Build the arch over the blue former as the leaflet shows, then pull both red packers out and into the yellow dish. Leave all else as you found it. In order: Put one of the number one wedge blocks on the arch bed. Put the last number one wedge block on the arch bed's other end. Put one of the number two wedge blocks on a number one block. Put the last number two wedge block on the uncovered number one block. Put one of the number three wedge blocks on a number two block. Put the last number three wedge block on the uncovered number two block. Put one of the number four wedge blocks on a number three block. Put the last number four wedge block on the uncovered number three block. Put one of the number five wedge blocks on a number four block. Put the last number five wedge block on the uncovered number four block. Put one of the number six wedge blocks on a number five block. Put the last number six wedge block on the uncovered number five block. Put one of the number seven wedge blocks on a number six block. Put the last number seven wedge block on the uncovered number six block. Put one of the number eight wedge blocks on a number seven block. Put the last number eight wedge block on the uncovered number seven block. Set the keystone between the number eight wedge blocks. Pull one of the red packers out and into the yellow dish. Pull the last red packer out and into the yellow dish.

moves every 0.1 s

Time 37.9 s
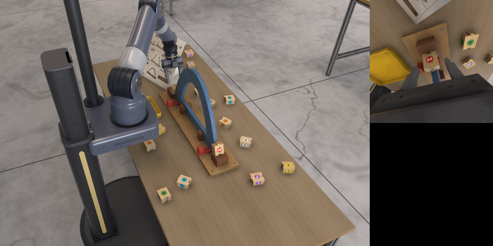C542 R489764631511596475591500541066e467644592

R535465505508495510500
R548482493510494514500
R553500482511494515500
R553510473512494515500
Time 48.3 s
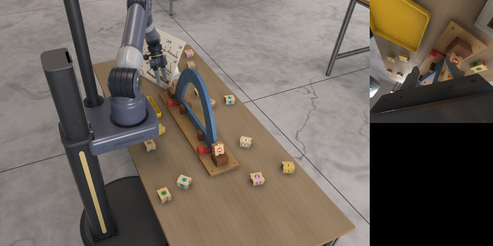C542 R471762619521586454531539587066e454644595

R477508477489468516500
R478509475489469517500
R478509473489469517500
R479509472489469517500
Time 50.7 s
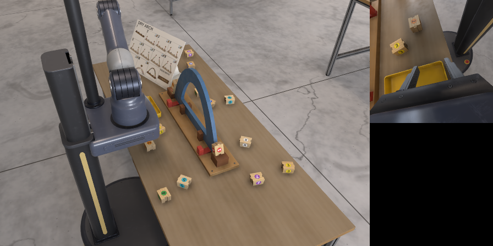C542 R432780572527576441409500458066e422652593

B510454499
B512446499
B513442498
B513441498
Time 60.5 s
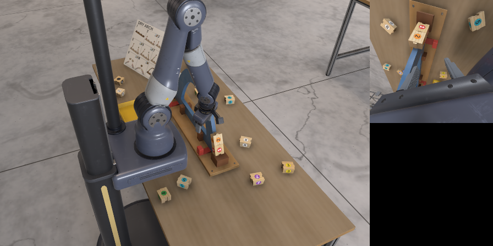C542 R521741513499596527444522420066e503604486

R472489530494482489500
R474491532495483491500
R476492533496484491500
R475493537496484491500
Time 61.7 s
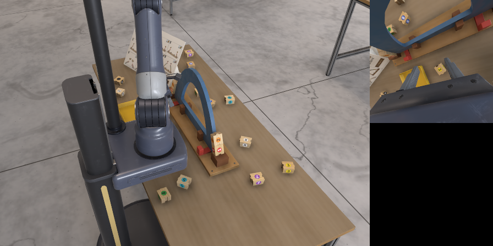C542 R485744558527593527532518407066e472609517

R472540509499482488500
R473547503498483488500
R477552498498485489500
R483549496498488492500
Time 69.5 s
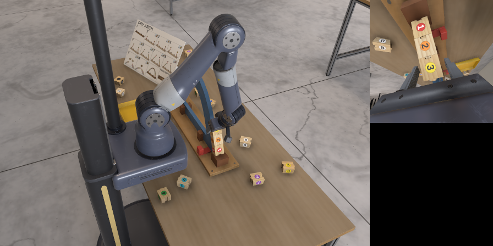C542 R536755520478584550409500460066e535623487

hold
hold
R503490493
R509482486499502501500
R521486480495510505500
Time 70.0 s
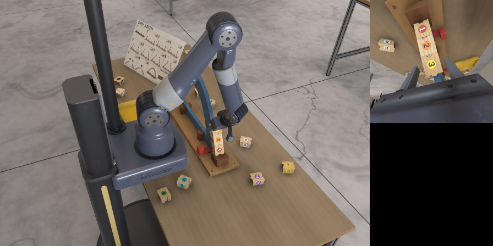C542 R538751517478584550408499461066e532620484

R533498477490518510500
R544510477487524513500
R551519479484528513500
R554523482483529513500
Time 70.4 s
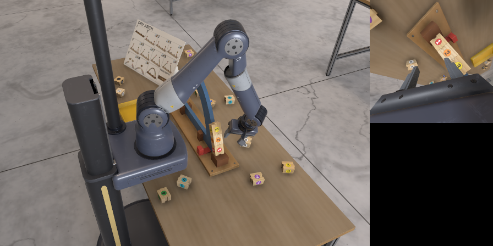C542 R556754508478588541402479495066e537624480

R555525485483531513500
R554525488484531511500
R554524491483532509500
R554522492483533508500
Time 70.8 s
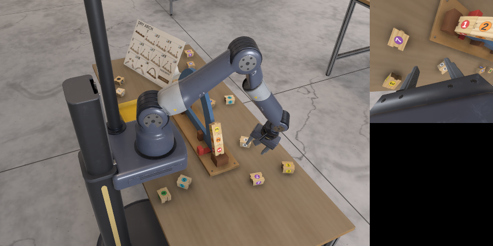C542 R580765502478593529417467545066e549638480

R552521494484533507500
R551520494483533505500
R548519494483533504500
R544516493484533502500
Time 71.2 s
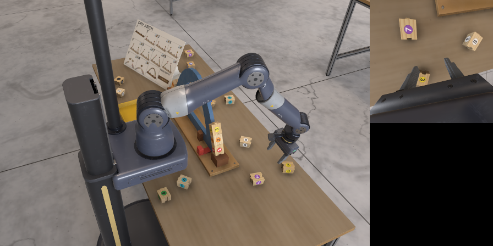C542 R604774498480597514458479588066e558654483

R540514493486532501500
R533512494487528500500
R526511494489524500500
R517510496492518499500
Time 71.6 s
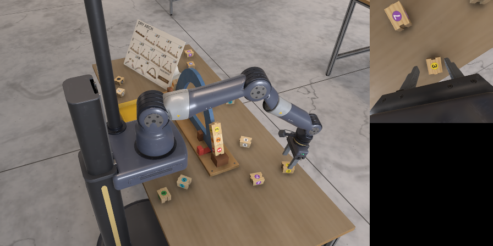C542 R618779495482598504496496600066e563669484

R511509496494513499500
R505506498497507500500
R502501499499503500500
hold
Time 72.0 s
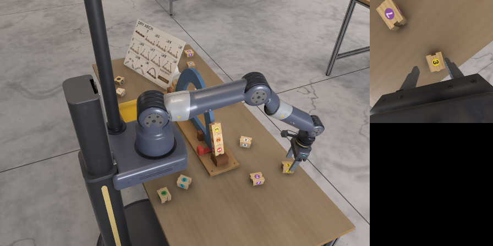C542 R620782495482598501505500600066e564674485

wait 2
R499500500
R498500501
R498500501
hold
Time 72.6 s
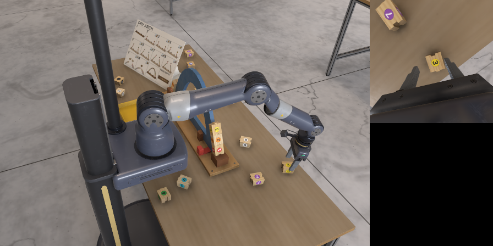C542 R620782495482598501505500600066e564674485

hold
R500509503500499500500
R500519506500498500500
R500523506
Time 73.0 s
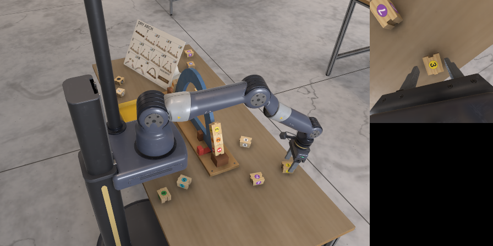C542 R620787497482598501503500600066e564678486

R500520504
R499516502
R499511500
R499506500
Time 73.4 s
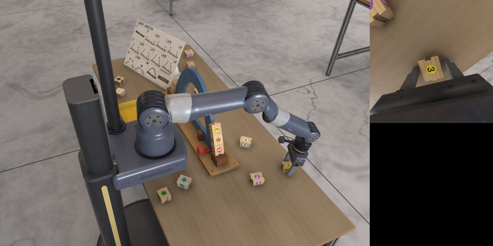C542 R620794497482598501503500600066e565684487

hold
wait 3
R500499499
R500498499
hold
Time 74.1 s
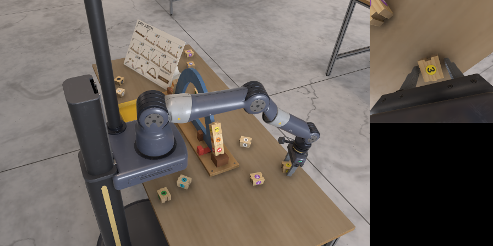C542 R620794497482598501503500600066e565685486

hold
hold
R499499500500500499460
R500499500500500499460
R500499500500500500460
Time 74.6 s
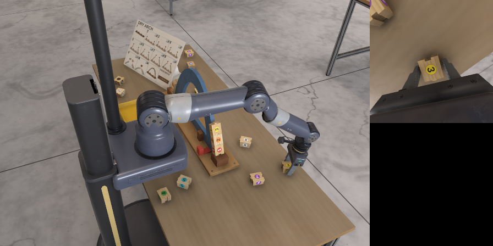C542 R621794497483599501503500600053e565684487

R499500499500500501460
R499499499500500500460
R499499500500500500490
R499493501499500499490
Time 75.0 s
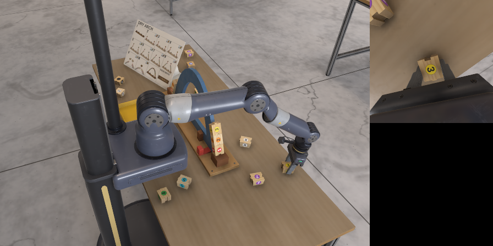C542 R620794497482598501503500600043e565685486

R498482503498501499490
R492473511496504497500
R484471522491509495500
R478471531488512493500
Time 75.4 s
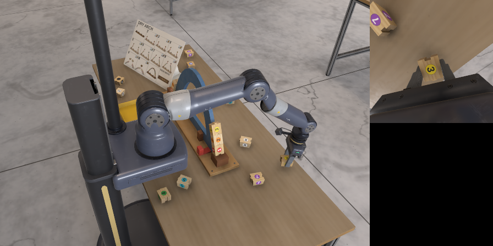C542 R617784502487599495510507599043e562672492

R474472535487513492500
R474473533488513492500
R477477527490511493500
R484484518493507495500
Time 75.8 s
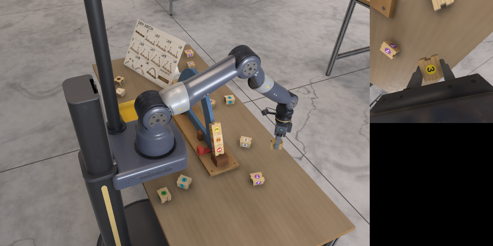C542 R607773516496598479530522593043e554658505

R492492508497503498500
hold
hold
hold
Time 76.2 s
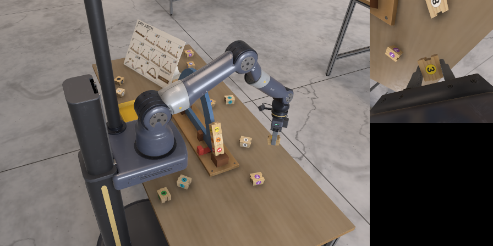C542 R605772518497597476533524592043e552656508

hold
B499502500
B497509500
B494519500
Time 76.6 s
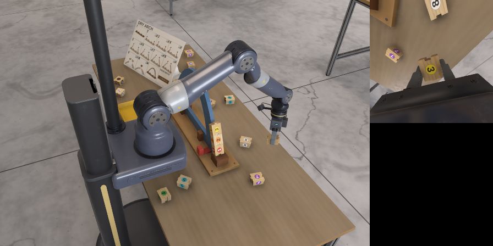C542 R604772520496597476532524592043e551656509

B491529500
B488538500
B486545500
B484552500
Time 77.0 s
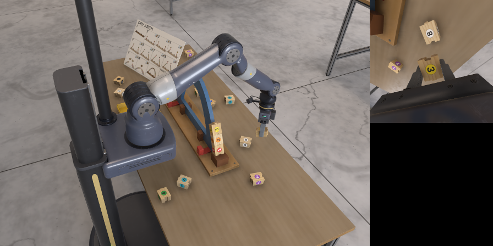C542 R592772534497597476532524592043e541656521

B482558500
B481562500
B480564500
B480565500
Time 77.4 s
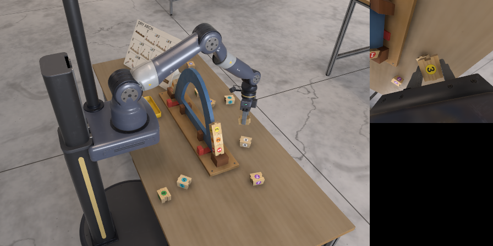C542 R576772553497597476532524592043e523656542

B480564500
B480562500
B482558500
B483554500
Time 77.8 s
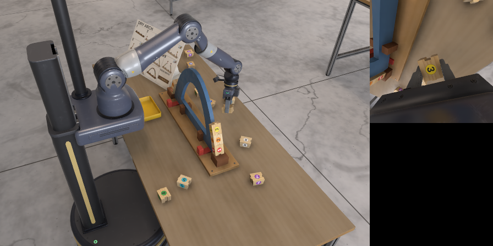C542 R556772577497597476532524592043e505656564

B485546500
B488538500
B491530500
B494520500
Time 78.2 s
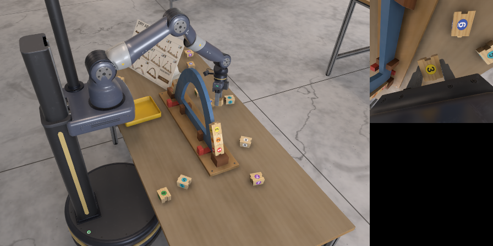C542 R545772589497597476532524592043e493656577

B497511500
hold
hold
hold
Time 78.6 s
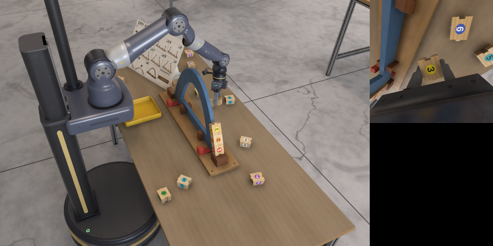C542 R545772590497597476532524592043e492656580

hold
hold
hold
R491490510497504497500
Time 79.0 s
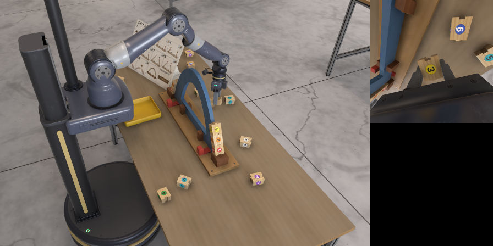C542 R544771591497597476533524591043e491656580

R481481522494507493500
R473472532492510490500
R468469534492512488500
R464465535491513486500
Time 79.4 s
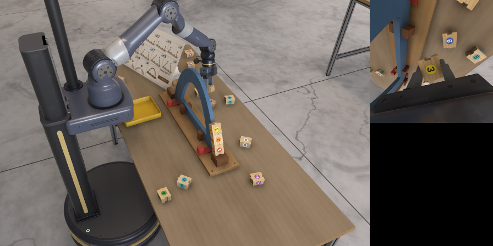C542 R532760605507593464551527582043e481647590

R461464534491513484500
R458464532491514482500
R455467527490516481500
R451472521488517479500
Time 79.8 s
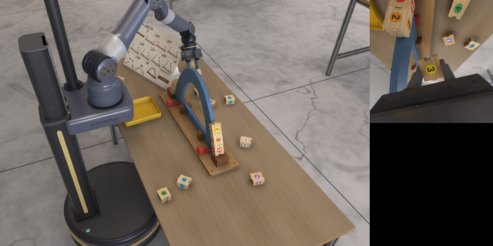C542 R514745618522582448574521564043e465638601

R448479514486518477500
R452493503487516477500
R461508493490514480500
R475516488493509485500
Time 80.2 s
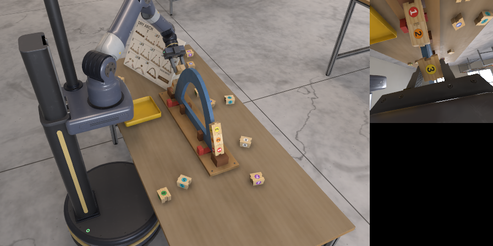C542 R495744619531563429590504543043e452641613

R487517487496505490500
R495511491
R498504496500501499500
hold
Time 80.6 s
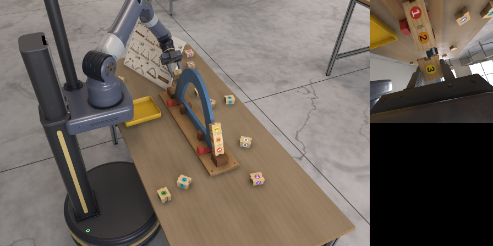C542 R493748616533559426591500541043e451645616

hold
R502504496
R504508494500501500500
R504510494
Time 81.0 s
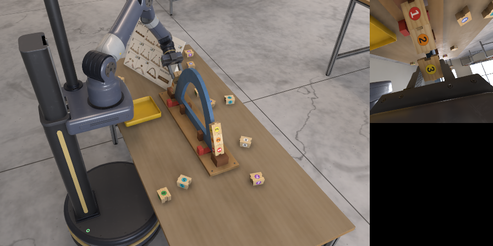C542 R494750615532559426592500540043e452647616

R502508496
R501506498
R500504499
R499503499
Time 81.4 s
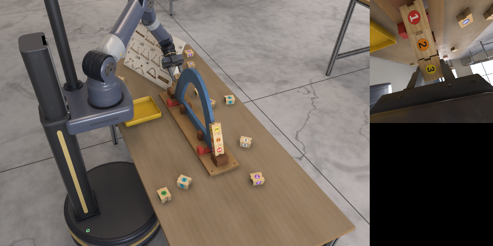C542 R495753615532559426592500540043e454649617

R499502499
hold
R500500499
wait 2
R500500499500500500523
hold
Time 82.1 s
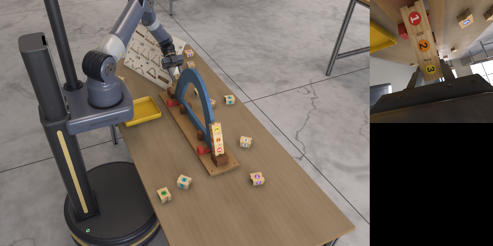C542 R495754615532559426592500540046e454649617

hold
hold
hold
hold
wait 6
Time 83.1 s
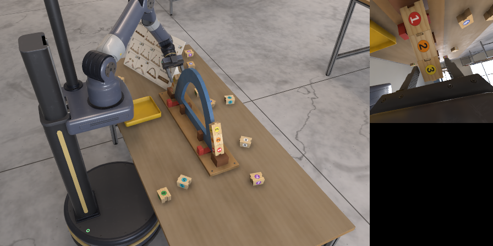C542 R495754615532559426592500540066e454649617

R496491507501499501500
R493482515500498503500
R495476518499492511500
R499475517497485520500
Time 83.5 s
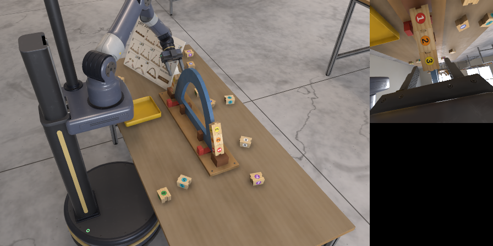C542 R493746621532562428587511548066e451646616

R504476514497479526500
R507480510497477529500
R509486507497475529500
R510491506497474529500
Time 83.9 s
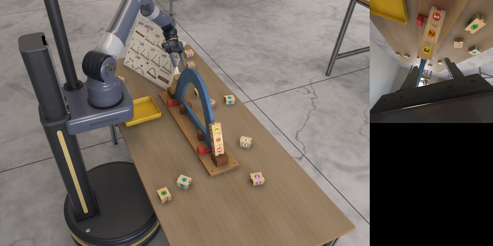C542 R496739626527572436553544572066e451638611

R510496504497473527500
R510501503498472527500
R510506502499472526500
R511509502499471525500
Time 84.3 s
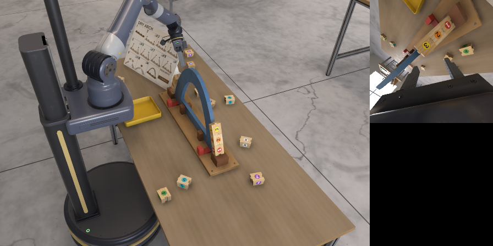C542 R500740627523579443507557582066e454636608

R512512502500469524500
R512515502501468523500
R512518502501469522500
R513521503502468521500
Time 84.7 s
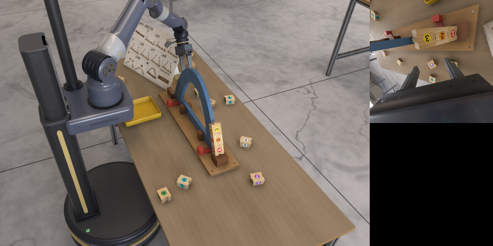C542 R506748629517588455445546570066e459638606

R514523504503467519500
R515526504504466518500
R516529506504465517500
R518531507504465516500
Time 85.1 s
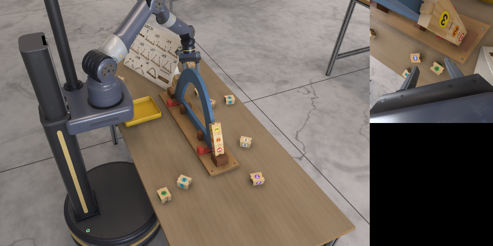C542 R513760632512594467408523533066e466645605

R518533508505466515500
R519535509505466513500
R517532509505470510500
R514529509505474508500
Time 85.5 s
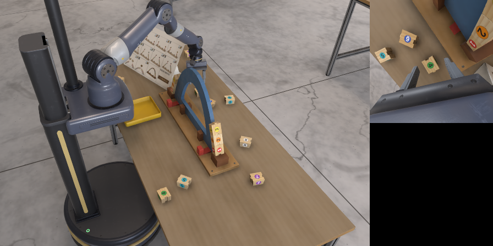C542 R521774636507597479401505488066e474657606

R510524506504480506500
R507519504503485504500
R503510502502492502500
R501503500
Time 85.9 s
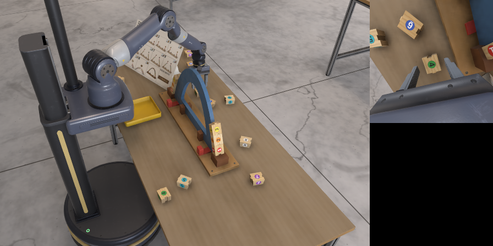C542 R524781638505598483405500470066e478664606

hold
hold
R499509500
R499519502
R499523501
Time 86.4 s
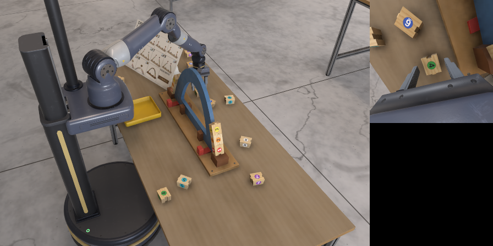C542 R524786639505598483405500470066e478668607

R500520500
R500516499
R500511500
R499506499
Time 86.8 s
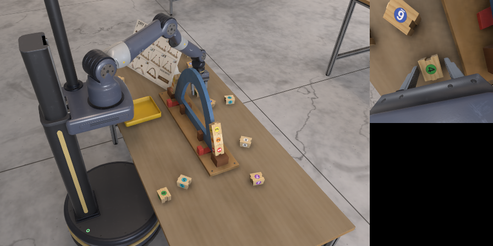C542 R524793639505598483405500470066e479675608

hold
hold
hold
R500499499500500500460
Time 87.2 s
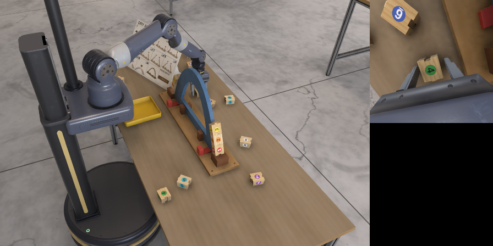C542 R524794639505598483405500470066e479675608

R500499499500500500460
R500499499500500500460
R500499499500500500460
R499499499500500500460
